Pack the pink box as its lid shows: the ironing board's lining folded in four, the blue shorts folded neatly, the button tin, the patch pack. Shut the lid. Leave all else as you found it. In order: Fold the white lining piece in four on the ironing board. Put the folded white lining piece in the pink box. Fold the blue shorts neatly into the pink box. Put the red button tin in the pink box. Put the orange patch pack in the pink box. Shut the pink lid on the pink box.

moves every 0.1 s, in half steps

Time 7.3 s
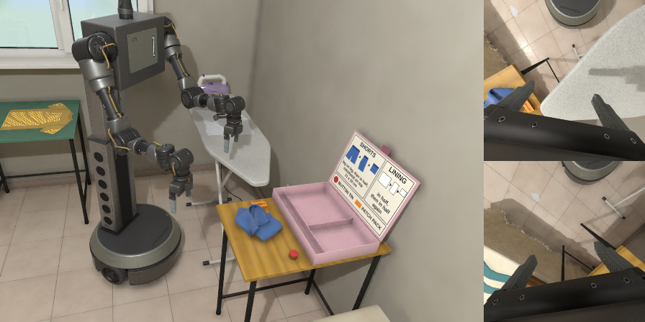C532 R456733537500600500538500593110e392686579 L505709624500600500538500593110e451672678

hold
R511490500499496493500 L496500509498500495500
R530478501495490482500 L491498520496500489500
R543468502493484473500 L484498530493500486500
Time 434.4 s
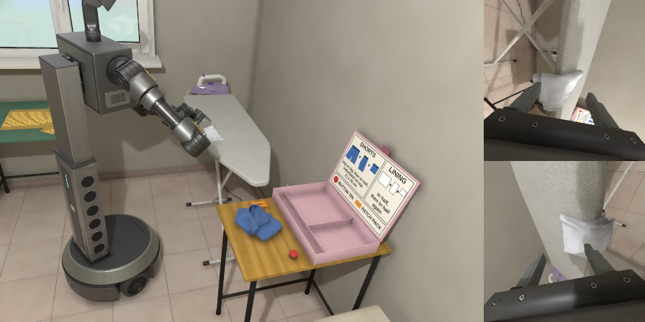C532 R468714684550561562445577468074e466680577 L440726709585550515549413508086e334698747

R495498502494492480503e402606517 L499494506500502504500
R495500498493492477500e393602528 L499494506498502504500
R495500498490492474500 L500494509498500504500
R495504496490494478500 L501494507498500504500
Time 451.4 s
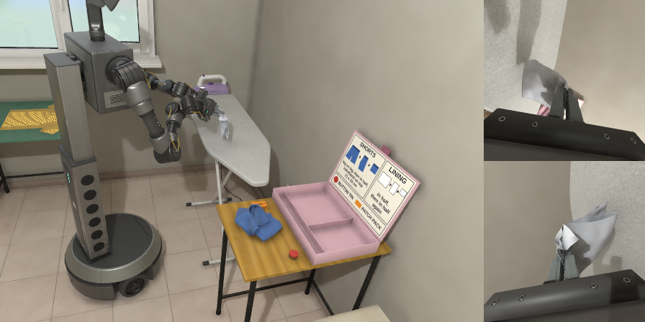C532 R492694681578539549462592486004e431711602 L484693698592539500539409512006e375681748

B513499451
L501500498 B514499446
B515499442
B516499438
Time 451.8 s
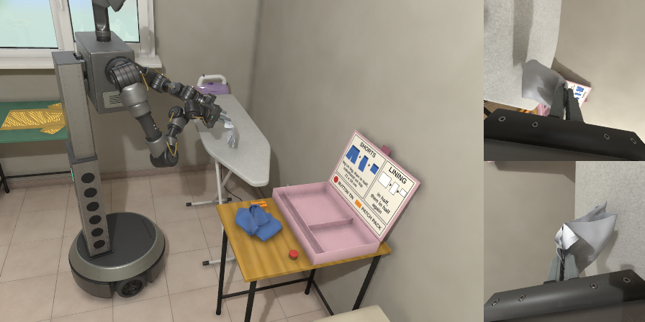C532 R502694660584540537460591492004e429711591 L496693678591540486541409506006e396681744

B517499434
R501500498 L501500498 B518499431
B519499427
B520498423
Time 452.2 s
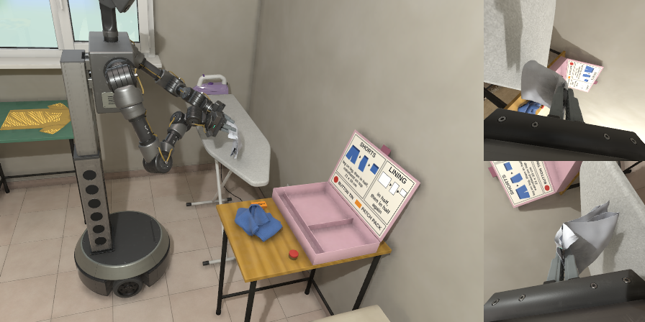C532 R508694632590540519460591500004e423711578 L507693650586539468541409498006e422681735

B521498420
B521498418
B521498417
B522498416
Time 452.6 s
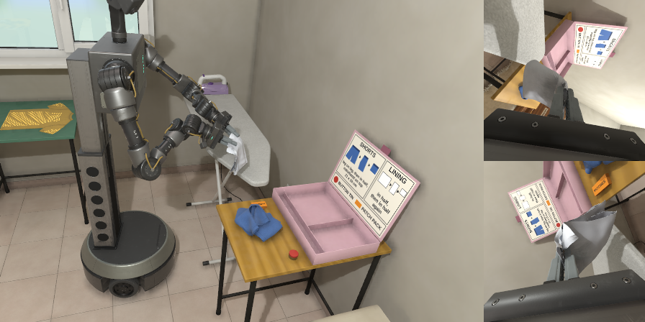C532 R509694596592540497461591510004e413711565 L512693614576540448539409488006e449681717

B523498415
R498500499 B523498413
B522498413
B523498412
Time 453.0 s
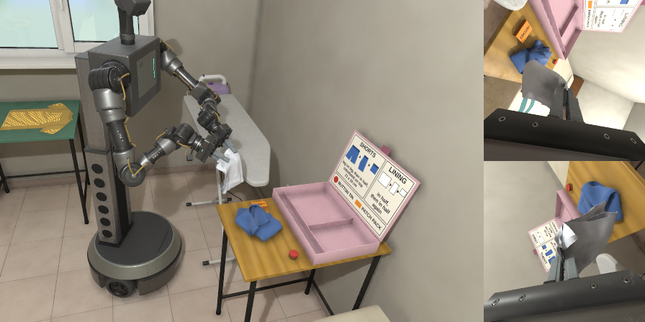C532 R500694559588540473465591520004e400711554 L507693576560540431535409478006e474681692

R498498499 B523497413
L498500499 B522497414
B522497416
B523498418
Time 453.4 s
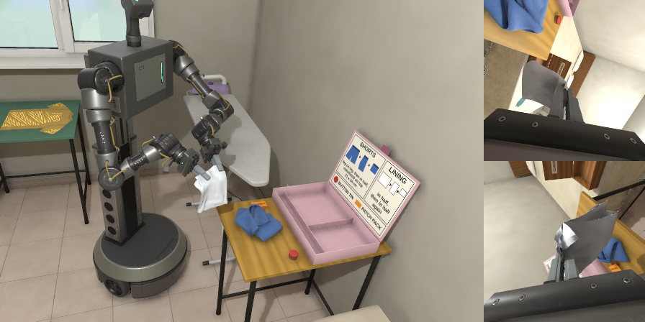C532 R481694525578540451471591528004e383711546 L492693539539539417528409470006e491681660

B522498421
B521498420
B521498421
B520498425
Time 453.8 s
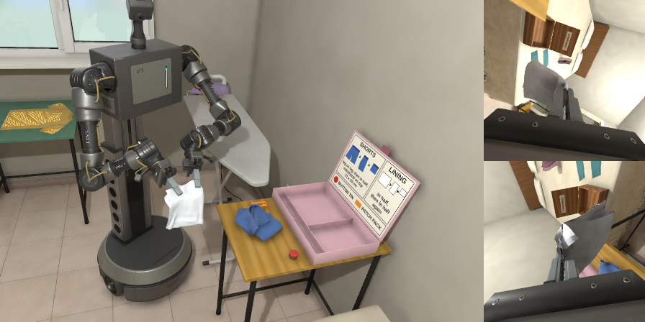C532 R457694499564540434479591534004e367711543 L472693511519540410520409464006e498681628

B519498427
B518498432
L501498503 B517498435
B517498437
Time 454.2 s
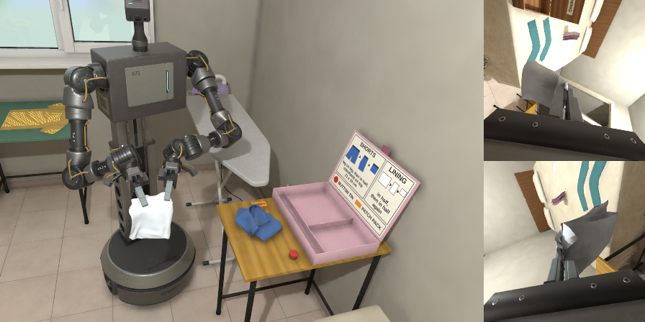C532 R430694482548540422487591538004e352711544 L447693490499540408511409461006e499681598

B515498442
B514498446
R502500501 B513498451
L501498503 B512498455
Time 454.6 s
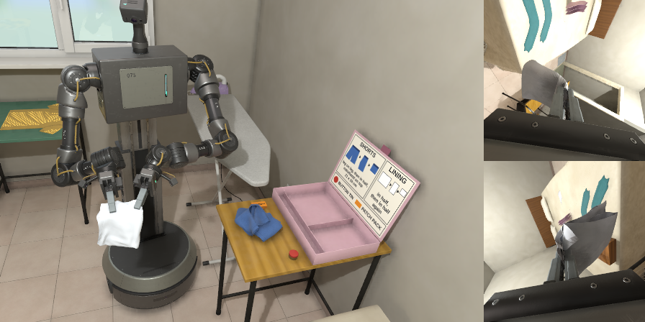C532 R407694472534540415493591540004e340711547 L425693477483540410504409459006e495681575

B511498460
B509499464
B508499469
B507499473
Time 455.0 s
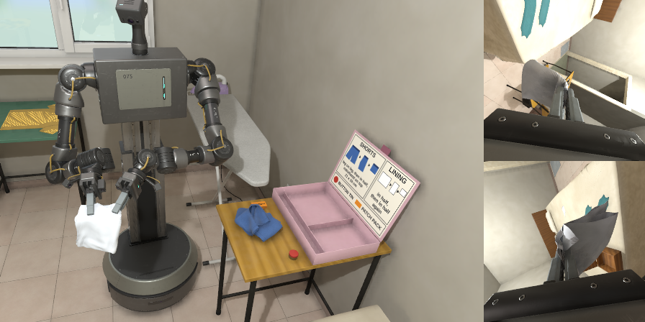C532 R392694468524540411498591540004e334711550 L410693471473540412500409459006e490681561

B505499479
R502498501 L502500501 B503499484
R504498502 L504500502 B502499489
B501499494
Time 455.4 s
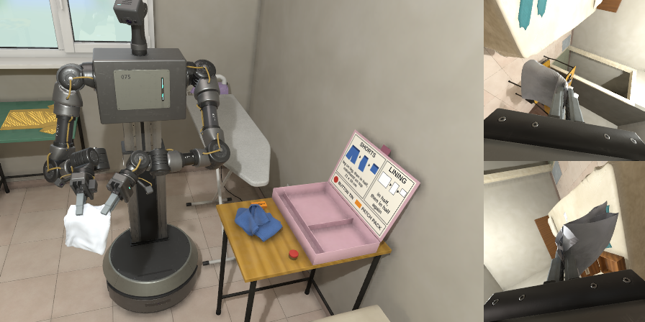C532 R385694467520540410500591540004e331711552 L403693469469540414498409459006e487681555

B504499498
B512499499
L501500498 B522499501
B532499506
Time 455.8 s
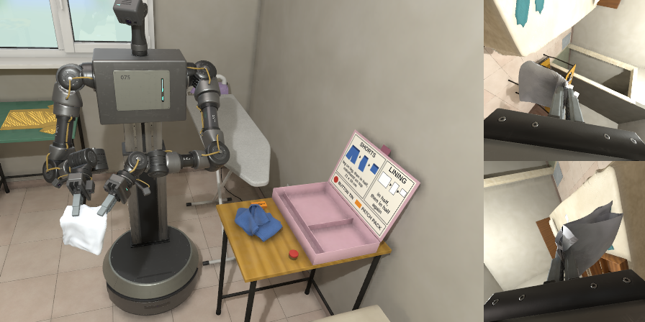C532 R383693463518539410501592540004e331711548 L402692465467539414497409460006e488681548

B541500510
B548500511
B555500510
B561501509
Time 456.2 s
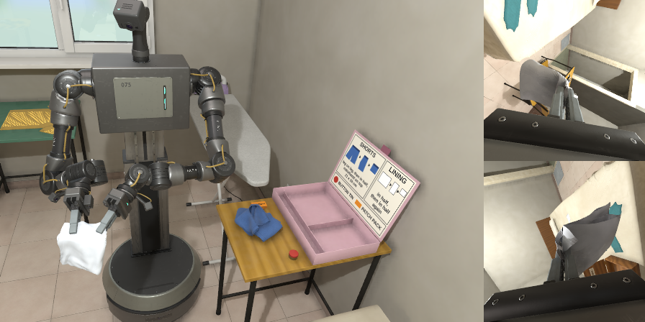C532 R390693443518539410501592540004e338711528 L408693445467539414497409459006e494681529

B564501509
B567502507
B568502506
B568502504
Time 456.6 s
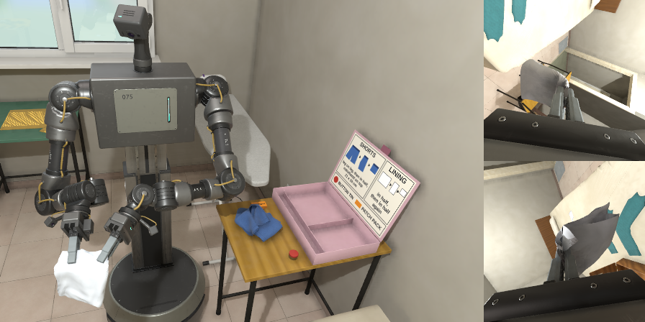C532 R400694415519540410500591540004e347711500 L418693417468540414497409459006e503681502

B565502502
B561502502
B557502500
B549502499
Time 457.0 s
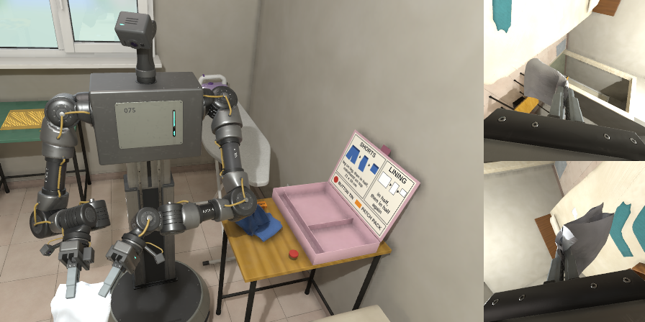C532 R410694389520540410500591541004e356711474 L428693391469540414498409459006e512681477

B542502498
B533501497
B524501496
B513501497
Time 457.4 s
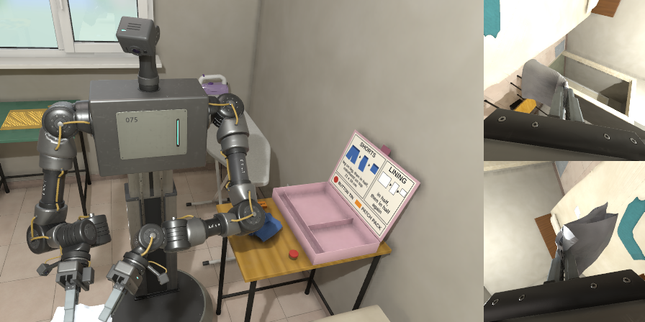C532 R414694374519540410500591541004e361711460 L433693376468540414498409459006e517681463

hold
hold
B501501501
B502501501
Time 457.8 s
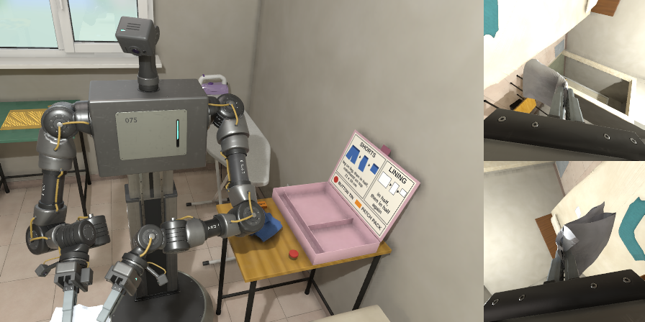C532 R414693374519539410500592540004e361711459 L432693376468539414498409459006e517681461

B503501501
B505501500
B506501500
B506501499
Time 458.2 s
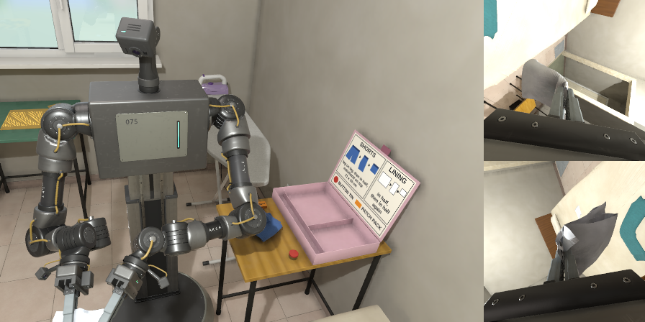C532 R415694372519540410500591540004e362711457 L434693374469540414498409459006e518681460

B506501499
B507501499
B508501499
B509501499
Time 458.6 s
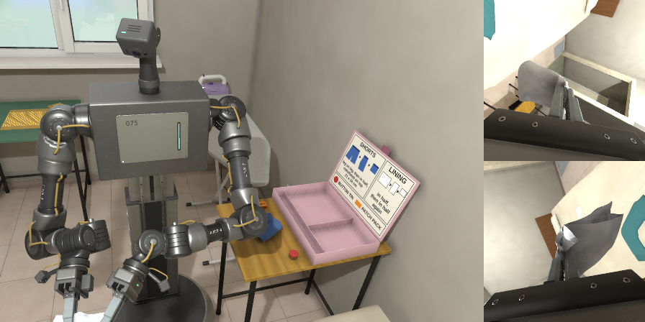C532 R416694369520540410500592540004e363711454 L435693371469539414498409459006e519681457

B509501498
B510501498
B510501498
B510501499
